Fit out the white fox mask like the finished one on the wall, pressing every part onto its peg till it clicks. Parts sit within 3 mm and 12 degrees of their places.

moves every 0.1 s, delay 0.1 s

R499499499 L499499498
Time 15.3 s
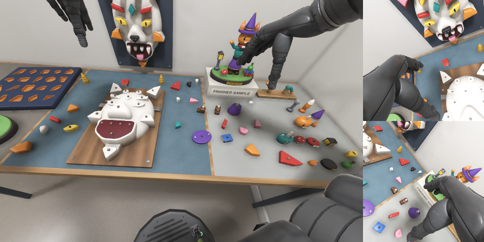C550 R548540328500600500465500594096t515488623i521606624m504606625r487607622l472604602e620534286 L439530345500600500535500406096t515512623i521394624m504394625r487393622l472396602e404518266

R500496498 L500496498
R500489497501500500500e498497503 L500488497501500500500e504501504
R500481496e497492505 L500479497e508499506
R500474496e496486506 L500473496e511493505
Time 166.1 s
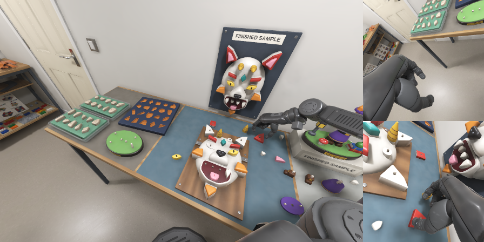C542 R601619361499600500428499569030t515516625i515578625m506543574r490540565l478539559e628552272 L377580254500600500535500406024t515480624i515426625m506456574r490460566l479461559e386548155

R513504511
hold
hold
R499499500500500500500
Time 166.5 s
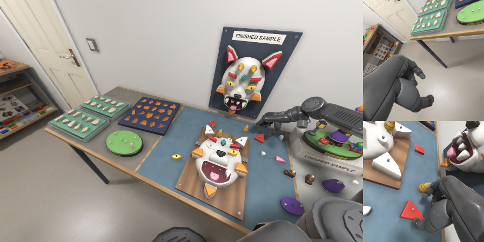C542 R606621364500600500425500566030t515516625i515578625m506543574r490540565l478539559e627553277 L377580254500600500535500406024t515480624i515426625m506456574r490460566l479461559e386548154

hold
hold
R499510501
R499520501
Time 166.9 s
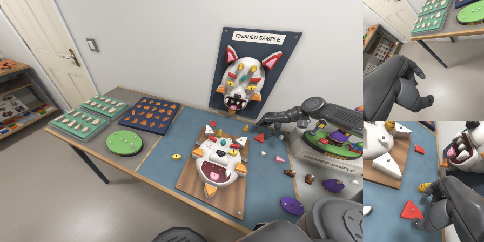C542 R606621364500600500425500566030t515516625i515578625m506543574r490540565l478539559e627553277 L377580254500600500535500406024t515480624i515426625m506456574r490460566l479461559e386548154

R499524500
R499521501
R499516501
R499511500500501500500
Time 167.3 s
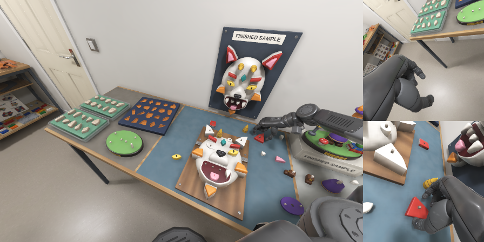C542 R606630364500600500425500566030t515516625i515578625m506543574r490540565l478539559e626554279 L377580254500600500535500406024t515480624i515426625m506456574r490460566l479461559e386548154

R499506500
hold
hold
Rt500504500i500497500
Rt500506500i500495500
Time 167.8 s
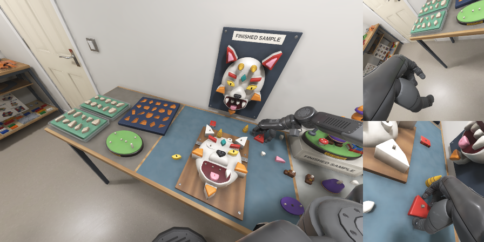C542 R606632364500600500426500567030t515516625i515577625m506543574r490540565l478539559e626554280 L377580254500600500535500406024t515480624i515426625m506456574r490460566l479461559e386548154

hold
Rt500505500i500495500
Rt500504500i500495500
Rt500501500i500498500
Rt500505499i500495499m500500499r500501499l500500499
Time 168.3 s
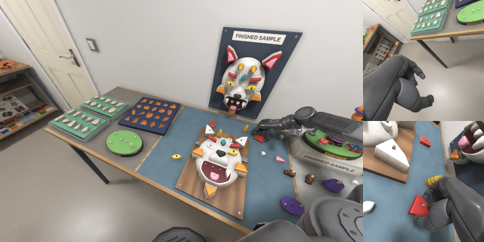C542 R606632364500600500426500567022t515521625i515573626m506543574r490540565l478539559e626554280 L377580254500600500535500406024t515480624i515426625m506456574r490460566l479461559e386548154

Rt501509498i501491498m500500497r500500497l501500497
hold
Rt501511498i501490498m500500497r500500497
Ri501490498m500500497r500500497l501500498
Rm500500497l500500498
Ri501489498m500500497r500500497l500500498
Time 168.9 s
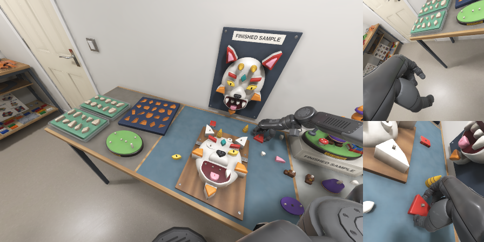C542 R606632364500600500426500567020t515523624i515572625m506543570r490540562l479539556e626554280 L377580254500600500535500406024t515480624i515426625m506456574r490460566l479461559e386548154

Rt500511498m501500497r500500497l500500498
Rm501500497l500501498
Rt500512498m500500497r500501498l500501498
R499498500i502488498m500500497
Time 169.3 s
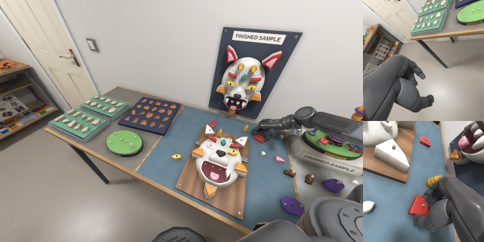C542 R606632364500600500426500567020t515523624i515571625m507543566r491540558l479540553e626554280 L377580254500600500535500406024t515480624i515426625m506456574r490460566l479461559e386548154

Rt501512497m500501498l500501499
Rr499501499l500501499
hold
Rt501513497i501487497m500501499r499501499l500501499
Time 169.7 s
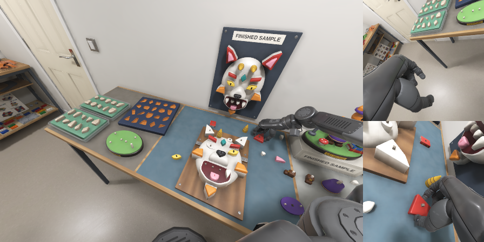C542 R606632364500600500426500567020t515523624i516572626m507544563r490541557l478541552e626554280 L377580254500600500535500406024t515480624i515426625m506456574r490460566l479461559e386548154

Rr500502499
R498493501
R497482500
R491473494
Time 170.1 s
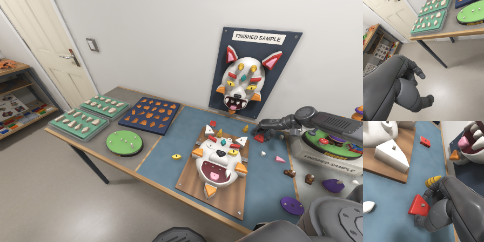C542 R606631364500600500426500567020t515523624i515572625m507545562r490543556l478542551e626554280 L377580254500600500535500406024t515480624i515426625m506456574r490460566l479461559e386548154

R481471484500502500500
R469472478500504500500e508494472
R459472478499506500500e506494475
R453474482499507500500e504497482
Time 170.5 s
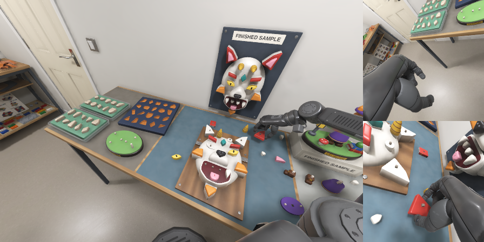C542 R599621359500600500427500569020t515523624i515572625m507545562r490543556l478542551e628551271 L377580254500600500535500406024t515480624i515426625m506456574r490460566l479461559e386548154

R452478487499507500500e501496493
R455482492500505500500
R462486496500503500500
R473491497
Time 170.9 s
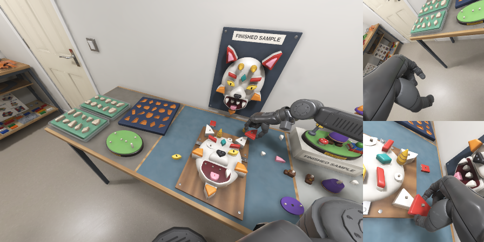C542 R581612353500600500433500575020t515523624i515572625m507545562r490543556l478542551e629550268 L377580254500600500535500406024t515480624i515426625m506456574r490460566l479461559e386548155

R486495499
hold
hold
hold
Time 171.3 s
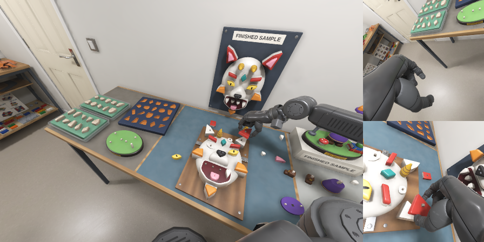C542 R574609352500600500434500575020t515523624i515572625m507545562r490543556l478542551e629550269 L377580254500600500535500406024t515480624i515426625m506456574r490460566l479461559e387548154

hold
hold
R499510500501500499500
R499520500501500498500
R499523500
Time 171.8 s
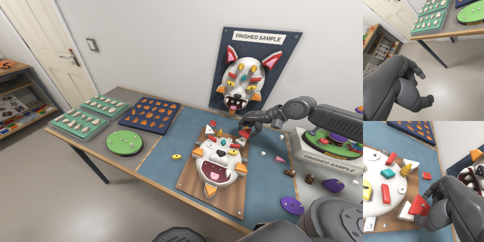C542 R574610352500600501434500575020t515523624i515572625m507545562r490543556l478542551e629550269 L377580254500600500535500406024t515480624i515426625m506456574r490460566l479461559e387548155

R500518501
R500511501
R500507500
R499505501
